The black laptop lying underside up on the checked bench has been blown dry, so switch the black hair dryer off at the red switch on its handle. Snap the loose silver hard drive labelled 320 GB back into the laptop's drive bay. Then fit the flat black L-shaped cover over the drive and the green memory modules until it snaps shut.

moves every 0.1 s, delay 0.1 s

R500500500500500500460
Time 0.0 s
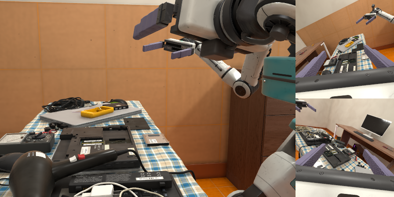C509 R511495523436514424423481561128e605530542 L512490383463512592591523534128e602518326

R498503490500501499460
R495507475501503497460
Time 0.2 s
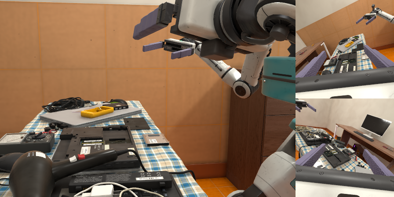C509 R511495523436514424423481561128e605530542 L512490383463512592591523534128e602518326

R492511463502505494500
R490513457503506493460
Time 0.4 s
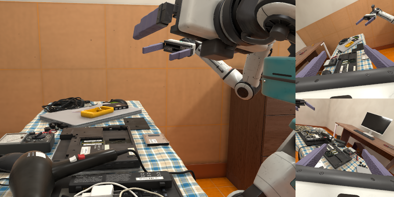C509 R509497516434517427425483563109e606531540 L512490383463512592591523534128e602518326

R490514454503507493460
R490514453502507493460e501507487
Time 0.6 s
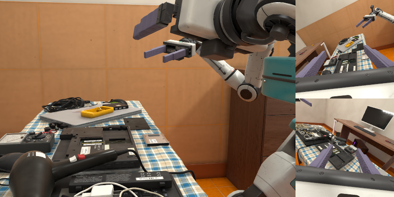C509 R507500506432523430427485567069e608533538 L512490383463512592591523534128e602518326

R490514453502506494460e495507487
R489514453502506494460e490507488
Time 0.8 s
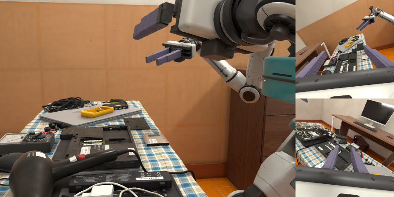C509 R504504495430528434430488570030e608534535 L512490383463512592591523534128e602518326

R490514453502507493500e484507485
R490514453502507493500e478508480
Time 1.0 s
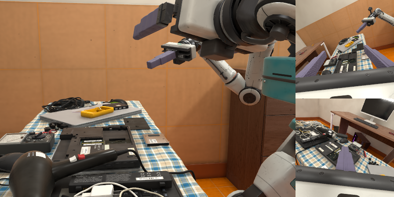C509 R502507485428532438433490573000e606536532 L512490383463512592591523534128e602518326

R490514454503506493500e474509475
R490515454503506493500e472509468
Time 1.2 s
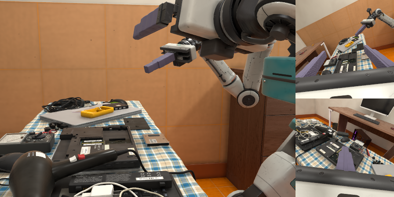C509 R499510474427537443436492576000e602538528 L512490383463512592591523534128e602518326

R489515453502506493500
R489515453502506493500
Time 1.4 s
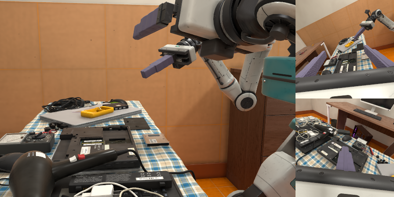C509 R497513464426542447439494579000e596540521 L512490383463512592591523534128e602518326

R492511461502505494500
R495505472502503496500e479497491
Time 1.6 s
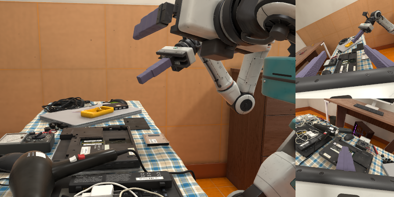C509 R495516454426546451443496582000e590541512 L512490383463512592591523534128e602518326

R496504480501502497500e464483539
R497505482e447463570
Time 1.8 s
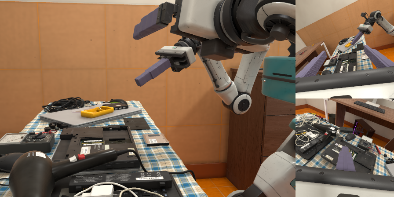C509 R494517448426549453445496583000e585540509 L512490383463512592591523534128e602518326

R498506483500501497500e441448566
R497508485501502496500e443442546
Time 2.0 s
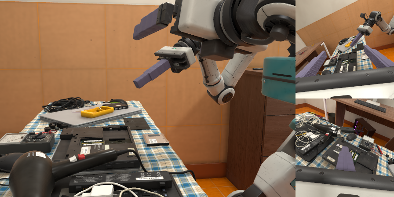C509 R493518444426550455446496584000e574533524 L512490383463512592591523534128e602519326

R495509483501503496500e446443524
R494510480501503496500e455455502
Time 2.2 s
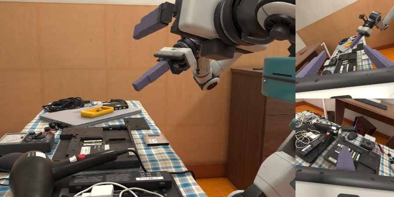C509 R492520441426552457448497585000e561521534 L512490383463512592591523534128e602518326

R494509478501503496500e467473485
R494509472501503495500e473486471
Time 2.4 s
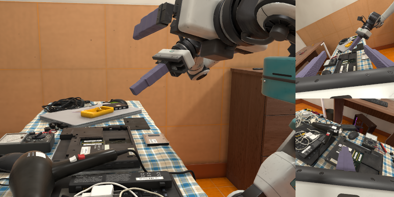C509 R491522436426554460450497587000e551511535 L512490383463512592591523534128e602518326

R492511463502504493500e474493455
R490513456502506493500e478496444
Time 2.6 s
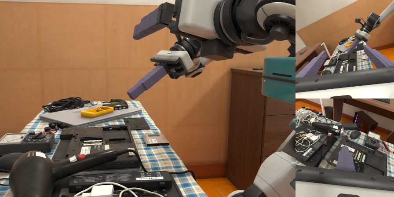C509 R489524429428558462453498588000e545508528 L512490383463512592591523534128e602518326

R491515453502506493500e479489443
R491514454502506493500e478476447
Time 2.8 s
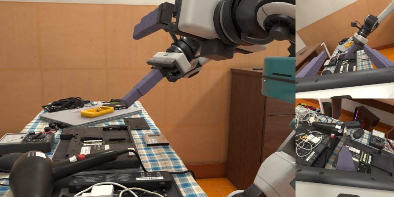C509 R487527419429562467457499590000e540507516 L512490383463512592591523534128e602518326

R491513456502505493500e481469450
R492512459502505494500e487470454
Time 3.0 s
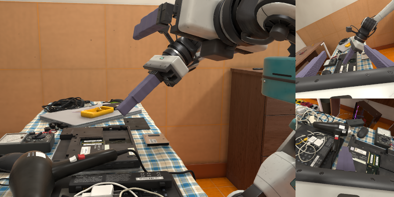C509 R484530409431567472462500592000e535502504 L512490383463512592591523534128e602518326

R493511465502504495500e492472459
R495508474501503496500e495476470
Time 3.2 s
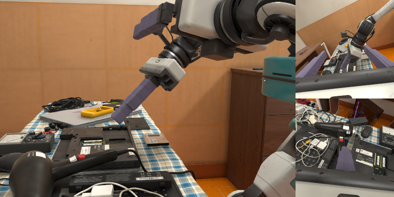C509 R482533400433570476466499594000e532495493 L512490383463512592591523534128e602518326

R498503487
hold
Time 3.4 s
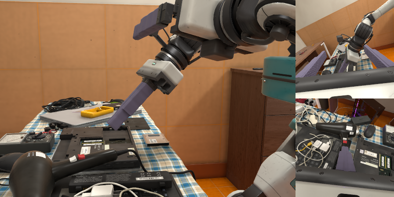C509 R481534395434571478468499595000e530490486 L512490383463512592591523534128e602518326

hold
R487505496
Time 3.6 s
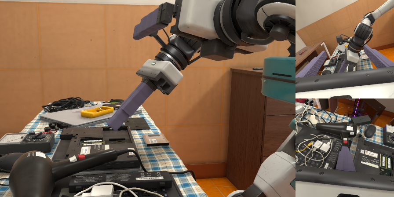C509 R481534395434572478468500595000e530489485 L512490383463512592591523534128e602518326

R474509492
R468510490
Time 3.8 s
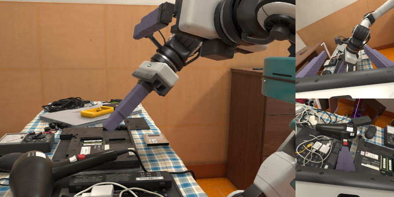C509 R477536394434572477467500595000e530489485 L512490383463512592591523534128e602518326

R468510490500500500500
R472513492
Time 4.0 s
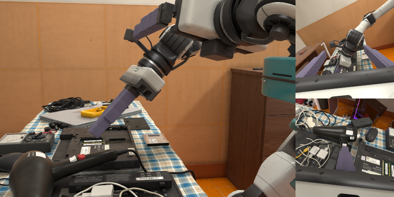C509 R470538392434572478468500595000e531489481 L512490383463512592591523534128e602518326

R479515494e503497486
R488515496e502496492
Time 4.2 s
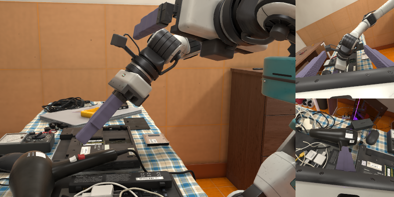C509 R465541390435572478468500595000e532489477 L512490383463512592591523534128e602518326

R495514498e501499495
R499513500e502504499
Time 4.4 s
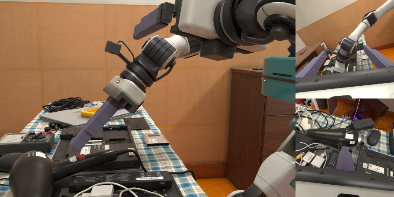C509 R462545389434572478467500595000e533488475 L512490383463512592591523534128e602518326

R500511500
hold
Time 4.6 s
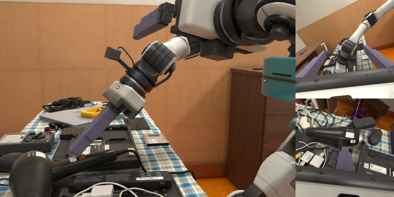C509 R462547389434572477467500595000e533488474 L512490383463512592591523534128e602518326

R501503501
R501494501
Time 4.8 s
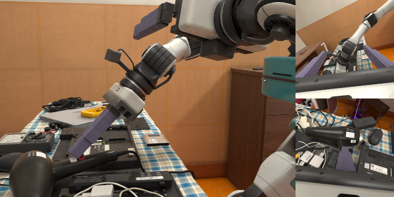C509 R462548389434571477467500595000e533489474 L512490383463512592591523534128e602518326

R503484502
R510478504
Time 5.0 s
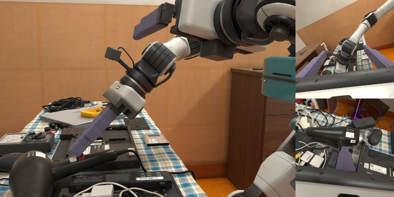C509 R463546390434572477467500595000e533489475 L512490383463512592591523534128e602518326

R519478507
R527482509
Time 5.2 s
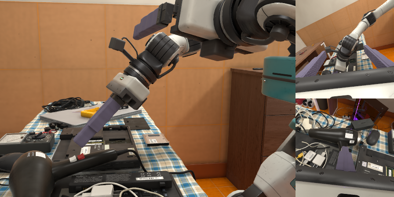C509 R466541391434572477467500594000e532487477 L512490383463512592591523534128e602518326

R531488511
R530491511
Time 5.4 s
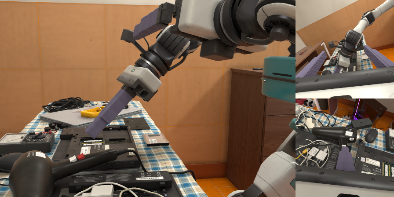C509 R472537393434572477467500594000e530486481 L512490383463512592591523534128e602518326

R526493509
R515496505
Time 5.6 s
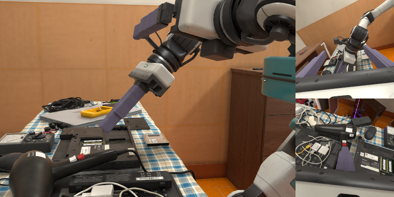C509 R478535395434572477467500594000e529486485 L512490383463512592591523534128e602518326

R505499502
hold
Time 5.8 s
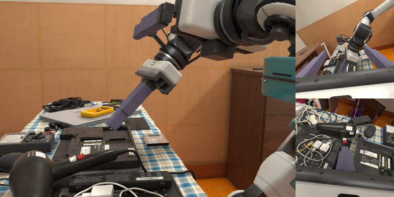C509 R481534396434572477467500594000e529486486 L512490383463512592591523534128e602518326

hold
R506502515500501499540
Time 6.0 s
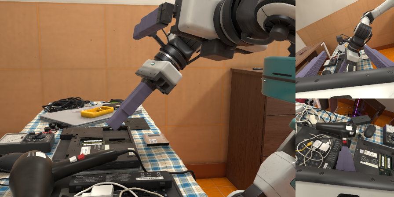C509 R481534396434572477467500595000e529486486 L512490383463512592591523534128e602518326

R512503532500502498540
R515504543500503498540
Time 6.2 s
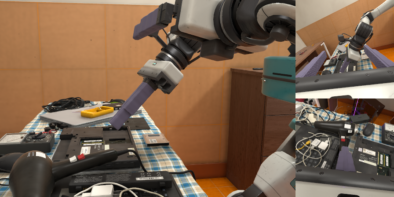C509 R483535401435572478468500595000e529486489 L512490383463512592591523534128e602518326

R516505546501503498540
R517506548501504498540
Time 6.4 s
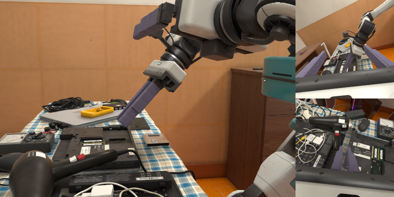C509 R486536410435573479470501595024e529487497 L512490383463512592591523534128e602518326

R518506549501504497540e504500540
R518506549501504497540e506499541
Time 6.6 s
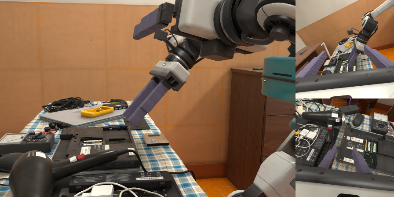C509 R490537421435574481473501596063e529488506 L512490383463512592591523534128e602518326

R517506548501504498540e509500540
R518507548501504498526
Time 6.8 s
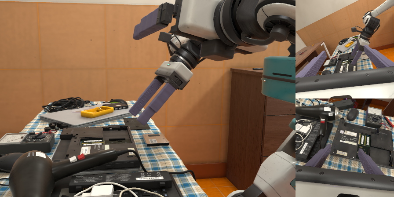C509 R494538432436575483476501597103e531488516 L512490383463512592591523534128e602518326

R518508548501503497500
R518512548501503497500
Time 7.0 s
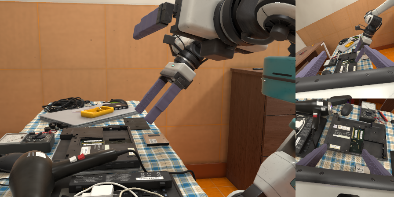C509 R498539442437576485478501598119e533488525 L512490383463512592591523534128e602518326

R517514547501504497500
R516518544501504498500
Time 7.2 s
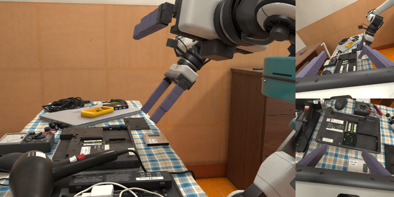C509 R502542453438577487480501598119e538489534 L512490383463512592591523534128e602518326

R514520540501503498500e523498533
R511521533501503498500e519498525
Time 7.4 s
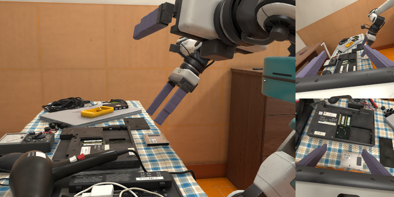C509 R506546462439578489483501598119e543489543 L512490383463512592591523534128e602518326

R509520524501502498500
R506512513501501499500
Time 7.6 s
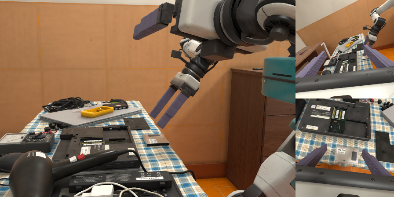C509 R508551469440579490485501599119e548488549 L512490383463512592591523534128e602519326

R502504504
R500501500
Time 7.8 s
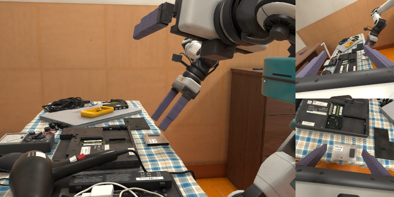C509 R509553471440579491485500599119e550489551 L512490383463512592591523534128e602519326

hold
hold
hold
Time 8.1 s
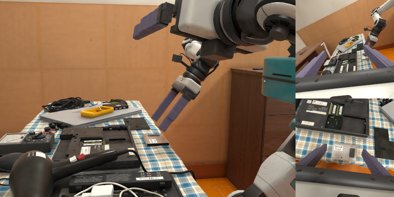C509 R509553471440580491485500599119e550489551 L512490383463512592591523534128e602519326

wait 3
R494508500500500500496
R490516500
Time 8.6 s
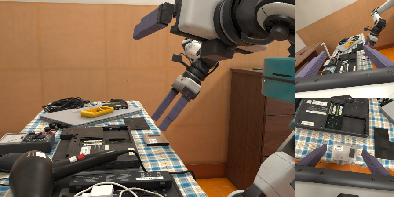C509 R509553471440580491485500599119e550489551 L512490383463512592591523534128e602519326

R491520501
R495519501
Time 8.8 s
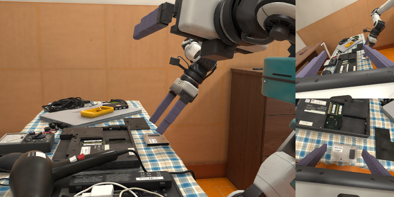C509 R506556471440580491485500599119e550490551 L512490383463512592591523534128e602519326

R497516501
R499512500
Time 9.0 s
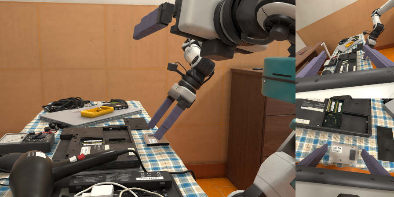C509 R505561471440580491485500599115e551492550 L512490383463512592591523534128e602519326

hold
R500501500
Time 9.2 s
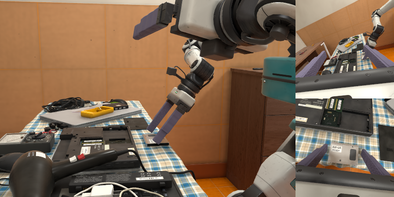C509 R505564471440580491485500599115e551493550 L512490383463512592591523534128e602519326

hold
R500500500500500500481
hold
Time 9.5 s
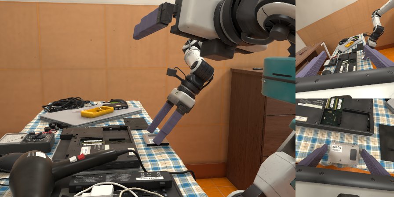C509 R505564471440580491485500599115e551493550 L512490383463512592591523534128e602519326

hold
hold
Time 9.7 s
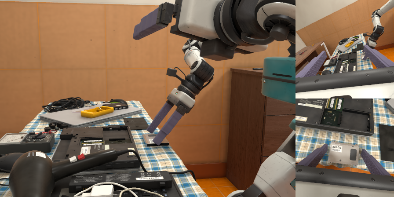C509 R505564471440580491485500599111e551493550 L512490383463512592591523534128e602519326

hold
hold
R500500500500500500494
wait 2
R500489500
